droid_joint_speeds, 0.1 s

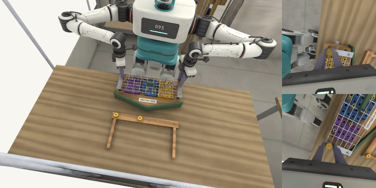R joints 96 51 -91 132 -84 90 151, 324 -175 106, 0 0 -100, 93 36 0, 35. L joints 111 56 -105 141 100 -83 -163, 287 195 108, 0 0 -100, 91 42 0, 25. Torso joints 332. Base. Camera 882 58 878, -49 -9 -87, -24 97 4

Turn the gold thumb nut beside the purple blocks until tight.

[-0.12, -0.02, 0.13, -0.01, -0.03, 0.08, -2.15, 0.72, 0.00, -0.01, 0.00, 0.00, 0.00, 0.00, 0.00, 0.69, -0.001, 0.000, 0.000, 0.00]
